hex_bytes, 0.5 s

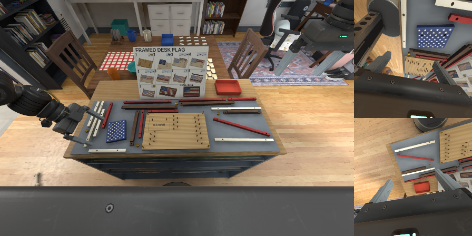R 367 238 330, 0 100 0, -100 0 0, 110. L -347 476 258, 50 86 -2, 7 -1 100, 110. Base. Head 0 56. Camera 627, 0 83 56, 100 0 0

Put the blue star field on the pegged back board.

8008008008008008000006B998A96A98A9F1FFF000800800800800800
